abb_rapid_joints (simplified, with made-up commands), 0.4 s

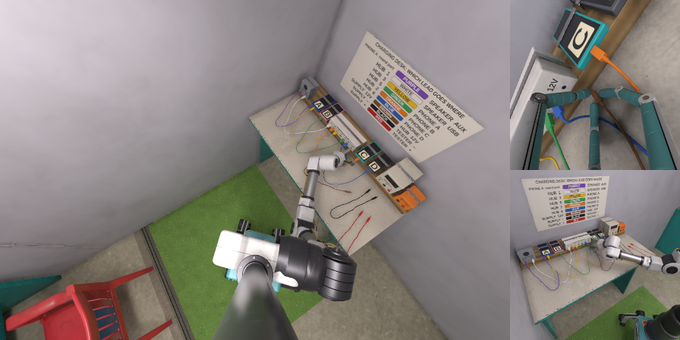R joints 16 -4 3 79 -38 -56 -134, 681 -388 16, 60 -48 -65, -50 41 -76, 17, tips 0 -15 200, 13 7 200, -13 6 199. Torso joints 487. Base. Camera 30 8 1142, 35 9 -93, 24 -97 0
MoveAbsJ [15.7,-3.5,3.0,79.4,-37.6,-56.1,-134.1], v10, fine, tool0;
g_MoveTo 17.5;
Set_thumb [0.0,-15.4,199.8];
Set_index [13.3,7.2,199.7];
Set_middle [-13.4,6.3,199.4];
Set_torso [487.4];
Set_base [0.0,0.0,0.0];

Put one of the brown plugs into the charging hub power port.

MoveAbsJ [15.7,-3.4,3.0,78.6,-37.8,-55.4,-133.6], v20, fine, tool0;
g_MoveTo 1.4;
Set_thumb [0.0,-7.9,197.8];
Set_index [5.1,3.0,197.6];
Set_middle [-5.2,2.9,197.4];
Set_base [0.1,0.0,0.0];
